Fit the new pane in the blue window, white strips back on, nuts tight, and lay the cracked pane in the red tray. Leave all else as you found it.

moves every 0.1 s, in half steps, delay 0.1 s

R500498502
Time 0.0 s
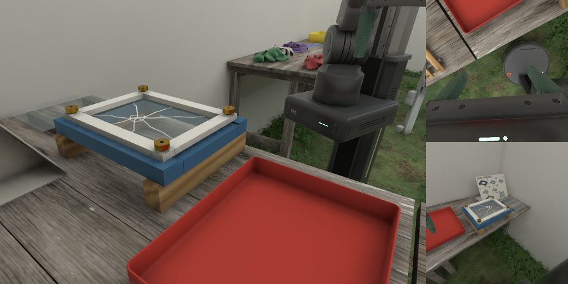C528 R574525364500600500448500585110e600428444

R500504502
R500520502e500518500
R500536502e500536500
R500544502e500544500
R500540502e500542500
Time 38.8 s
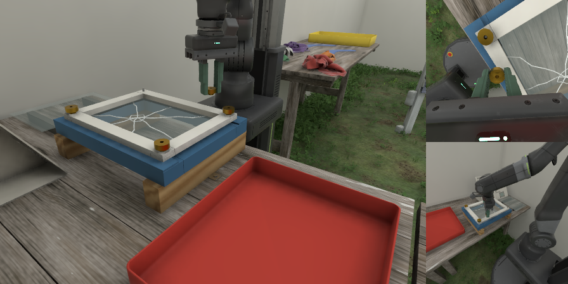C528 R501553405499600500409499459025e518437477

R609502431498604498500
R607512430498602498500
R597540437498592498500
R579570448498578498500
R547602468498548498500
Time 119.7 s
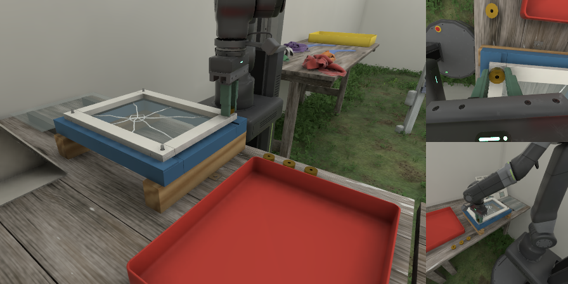C528 R509561395500600500468500405026e521440463

R499498504500380500500
R499498504500380500500
R499498504500380500500
R500498502500382500500
R500498502500382500500
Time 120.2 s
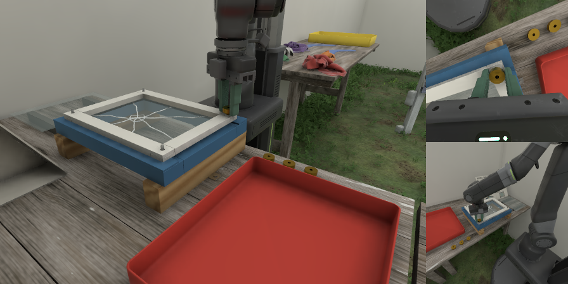C528 R509561396500600500570500429026e521440463

R500498502500416500500
R500498502500464500500
hold
hold
R500498502500500500510
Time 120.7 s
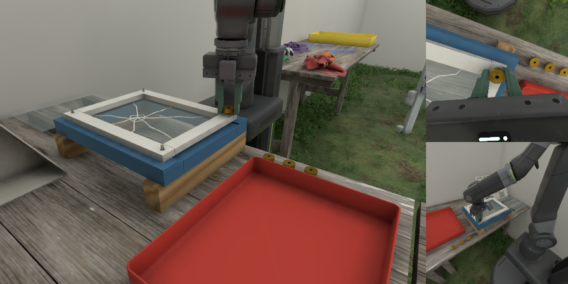C528 R509561396500600500598500481026e521440463

R500498502500500500508
hold
hold
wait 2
R500500502500514500500
R500500502500558500500
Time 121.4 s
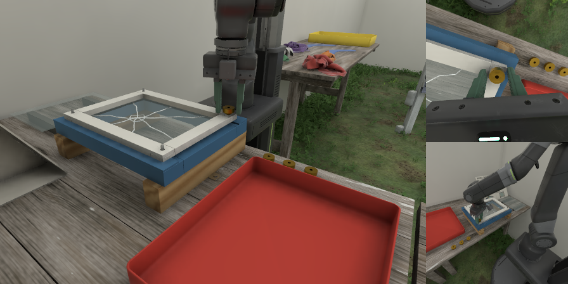C528 R509561396500600500598500479036e521440463

R500500502500600500500
R500500502500618500500
R500498502500620500500
R500498502500620500500
R500500500500620500500
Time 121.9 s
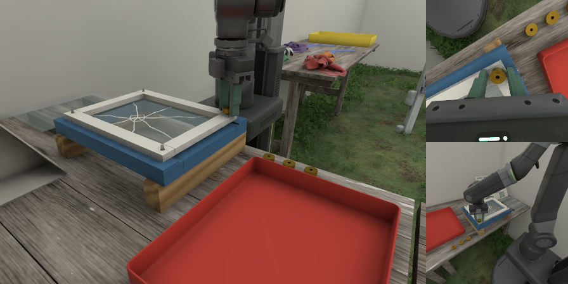C528 R509561396500600500541500409034e521440463

R500500500500620500500
R500498502500620500500
R500498502500622500500
R500500502500622500500
R498500500500620500500
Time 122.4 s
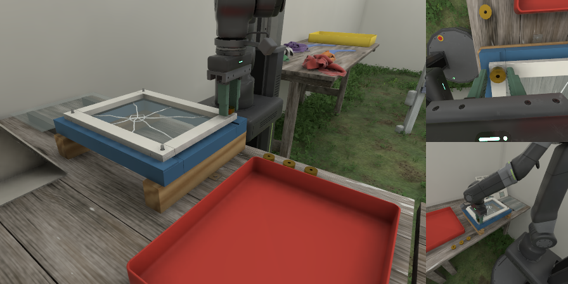C528 R509561396500600500435500424034e521440463

R498500502500620500500
R500498502500620500500
R500498502500620500500
R500498502500620500500
R500500502500620500500
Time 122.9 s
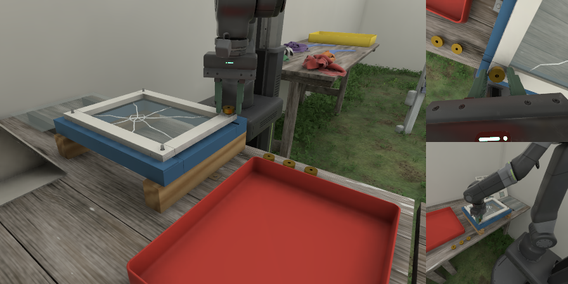C528 R509561396500600500403500525034e521440463

R500500500500620500500
R500500500500620500500
R500500502498620500500
R500498502498620500500
R500498502500620500500
